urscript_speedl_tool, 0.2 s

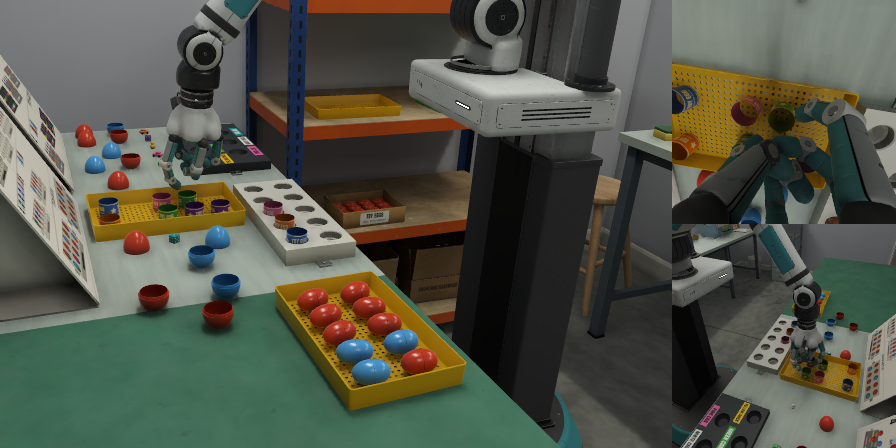R -256 464 1286, -11 99 5, 92 12 -38, 20, tips 0 29 98, 31 -10 147, 5 -12 115, -6 -11 115, -31 -10 147. Camera 527, 2 39 92, 100 -5 0

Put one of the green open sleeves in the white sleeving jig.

speedl(in_tool([-0.002, 0.010, 0.072, 0.00, 0.00, 0.00]), a=5)
rq_move(219)
set_thumb([0.000, 0.000, 0.000])
set_index([0.000, 0.000, 0.000])
set_middle([0.000, 0.000, 0.000])
set_ring([0.000, 0.000, 0.000])
set_little([0.000, 0.000, 0.000])
